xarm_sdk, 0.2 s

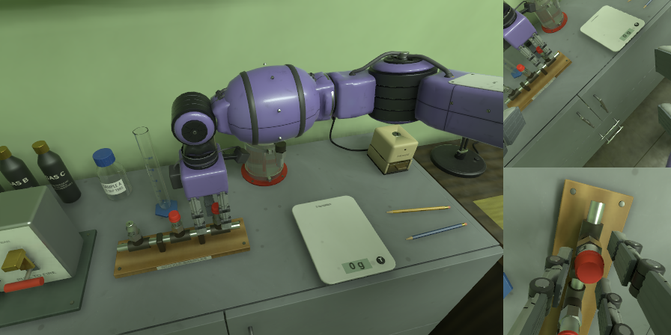R 645 -159 955, 0 0 -100, -72 69 -1, 33. L 384 120 1203, 22 -75 -63, -98 -18 -13, 128. Camera 334 137 1456, 42 -62 -66, -84 -54 -3
right.set_servo_cartesian([644.9, -159.1, 955.2, -179.7, 0.0, -133.8])
right.set_gripper_position(221)
left.set_servo_cartesian([384.2, 120.0, 1203.0, -168.1, -50.1, -89.0])
left.set_gripper_position(850)

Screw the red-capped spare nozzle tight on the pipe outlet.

right.set_servo_cartesian([639.8, -156.8, 955.2, -179.7, 0.0, -106.8])
left.set_servo_cartesian([384.3, 120.2, 1202.7, -168.1, -50.1, -88.9])
